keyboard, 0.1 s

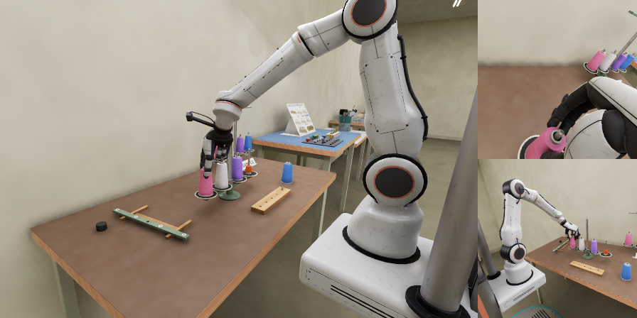R -116 291 881, -17 99 -3, -16 0 99, 36, tips 22 35 177, 34 93 178, 9 93 178, -15 61 79, -31 59 72. Base. Camera 458, 1 27 96, 100 -3 0

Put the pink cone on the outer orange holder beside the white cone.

> r1 z2 thumb 0 -1 0 index 0 2 0 middle 0 2 0
